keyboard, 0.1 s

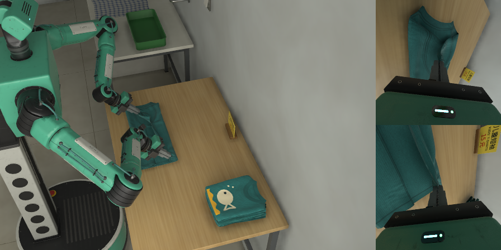R -127 1397 1258, 66 72 19, 70 -69 18, 3. L -287 1383 1540, 67 72 19, 69 -70 19, 2. Base. Camera 1438, -2 69 72, 100 3 0

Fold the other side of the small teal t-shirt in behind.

R> a2 s1 l1 x3 L> a3 f2 i1 l1
